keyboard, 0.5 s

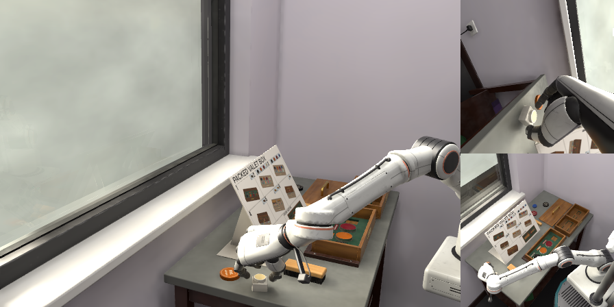R 84 659 1115, 10 82 56, -99 0 17, 30, tips 21 31 177, 22 102 178, 9 62 105, -14 57 93, -30 55 85. Base. Camera 703, 0 27 96, 100 -1 0

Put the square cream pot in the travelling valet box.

> x9 thumb 0 5 0 index 0 -8 0
